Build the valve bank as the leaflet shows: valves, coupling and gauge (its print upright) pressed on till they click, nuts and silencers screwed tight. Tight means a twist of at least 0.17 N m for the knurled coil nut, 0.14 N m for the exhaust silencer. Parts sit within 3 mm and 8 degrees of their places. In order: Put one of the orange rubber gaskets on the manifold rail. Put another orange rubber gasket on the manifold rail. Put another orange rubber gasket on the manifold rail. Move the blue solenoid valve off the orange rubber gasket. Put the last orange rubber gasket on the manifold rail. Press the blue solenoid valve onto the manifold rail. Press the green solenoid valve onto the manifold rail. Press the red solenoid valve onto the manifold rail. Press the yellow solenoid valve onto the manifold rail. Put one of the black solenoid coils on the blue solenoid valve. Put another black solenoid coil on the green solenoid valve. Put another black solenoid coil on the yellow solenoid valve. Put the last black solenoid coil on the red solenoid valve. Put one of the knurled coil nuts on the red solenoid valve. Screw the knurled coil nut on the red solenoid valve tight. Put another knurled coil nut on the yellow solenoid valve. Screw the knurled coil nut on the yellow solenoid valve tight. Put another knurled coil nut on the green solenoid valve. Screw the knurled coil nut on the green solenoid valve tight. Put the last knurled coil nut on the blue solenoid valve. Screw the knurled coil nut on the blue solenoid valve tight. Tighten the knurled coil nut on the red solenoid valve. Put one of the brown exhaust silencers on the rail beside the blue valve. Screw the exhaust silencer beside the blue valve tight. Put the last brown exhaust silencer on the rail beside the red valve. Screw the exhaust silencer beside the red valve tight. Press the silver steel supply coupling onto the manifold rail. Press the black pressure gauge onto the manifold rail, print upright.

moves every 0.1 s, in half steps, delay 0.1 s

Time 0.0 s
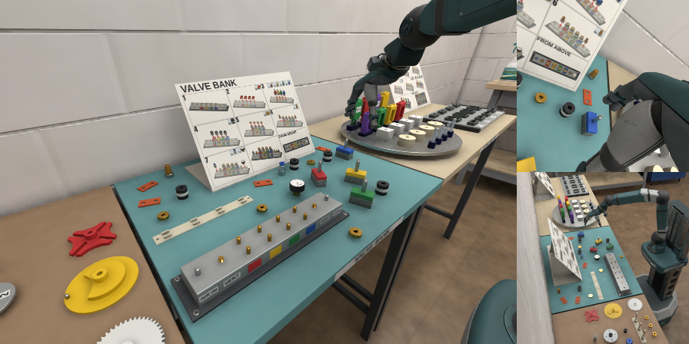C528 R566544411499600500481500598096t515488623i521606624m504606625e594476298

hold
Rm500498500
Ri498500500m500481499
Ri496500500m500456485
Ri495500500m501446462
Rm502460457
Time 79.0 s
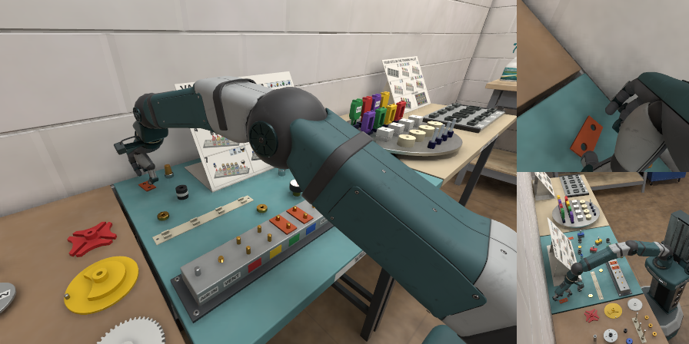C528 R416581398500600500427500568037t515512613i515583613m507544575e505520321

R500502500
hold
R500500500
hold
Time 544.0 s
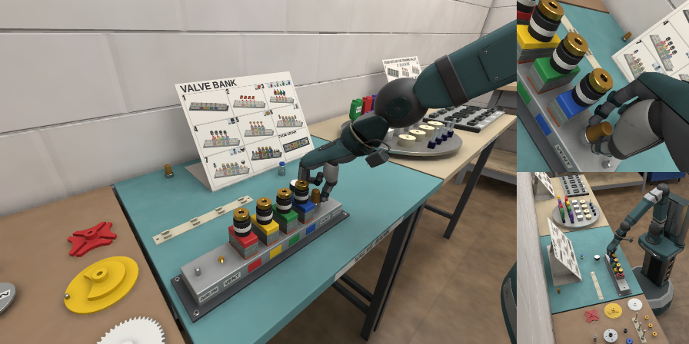C528 R526571357500600500416500554003t507534624i522560625m506545569e617475302

Rt510508498i495493498
Rt509509497
Rt508510497i498491497
Rt504499500i498501500
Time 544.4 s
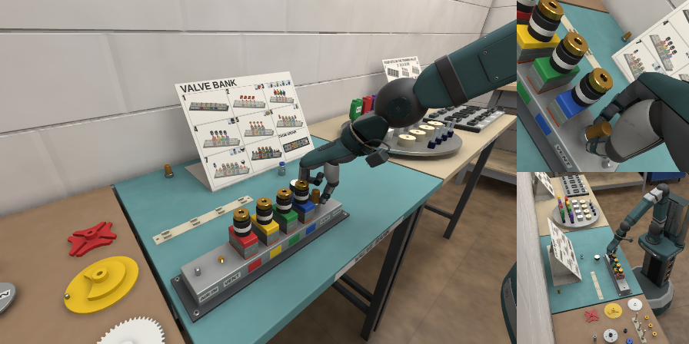C528 R526571357500600500416500554006t513532625i516562625m506545569e617475302

Rt504497500i499504500
Rt502496500i499504500
Rt497497499i503503499
Rt490500500i508500500
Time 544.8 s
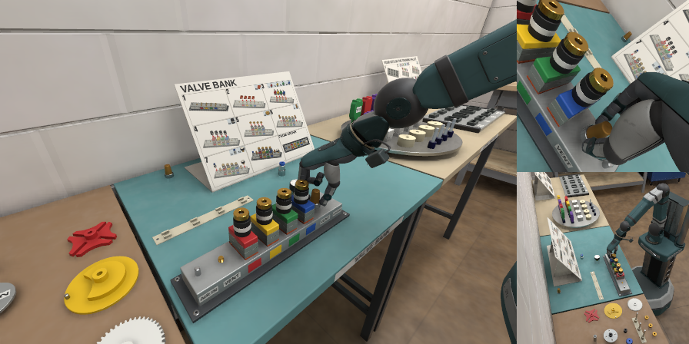C528 R526571357500600500416500554011t516529625i515565625m507545569e617475302

Rt486505500i512496500
Rt488507500i511494500
Rt495508499i505493499
Rt503509499i498492498
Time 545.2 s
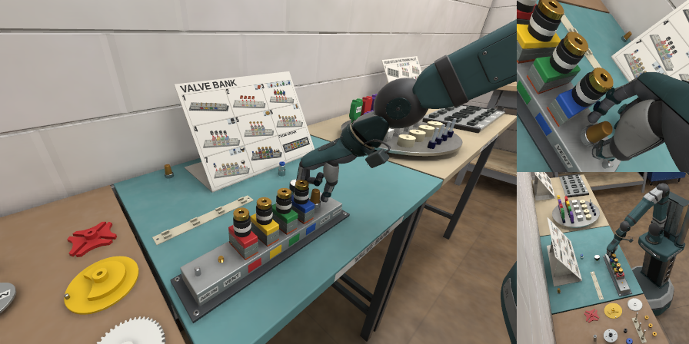C528 R526571357500600500416500554005t501533625i529561625m506545569e617475302

Rt508510499i495490498
Rt509506500i496493499
Ri496495499
R500502500t508505499i496495498
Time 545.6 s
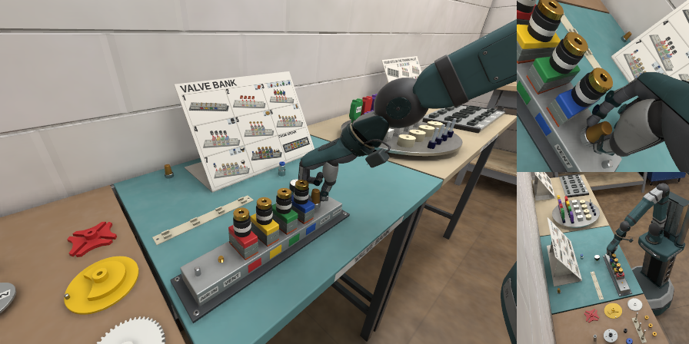C528 R526571357500600500416500554000t504537625i526557625m506545569e617475302

Rt509505498i496495497
Rt510506498i496495497
Rt511507498i495494497
Rt511507498i495494498
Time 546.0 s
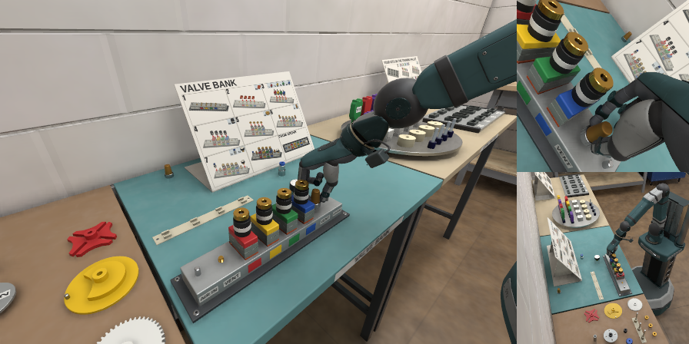C528 R526571357500600500416500554004t507534624i521560625m506545569e617475302

Rt510508498i495493498
Rt509509497
Rt505500500i498500500
Rt504498500i499503500
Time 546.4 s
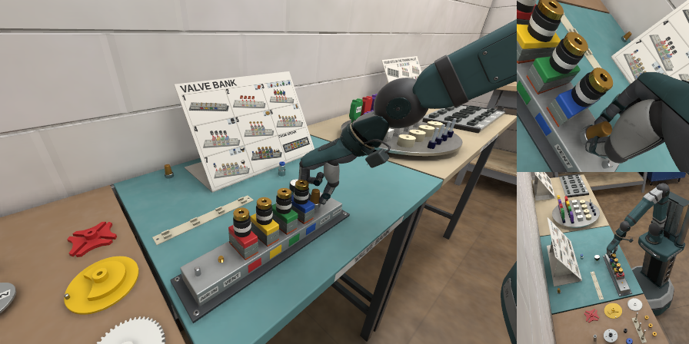C528 R526571357500600500416500554007t513532625i515562625m507545569e617475302

Rt503496500i499505500
Rt500497499i501503499
Rt493499500i506501500
Rt487503500i511497500
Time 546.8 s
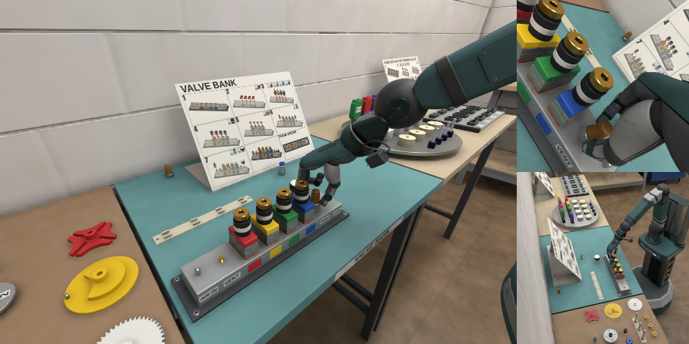C528 R526571357500600500416500554012t513528624i517566625m507545569e617476302

Rt486506500i512494500
Rt492508500i508493500
Rt500509500i501493499
Rt507510499i496491498
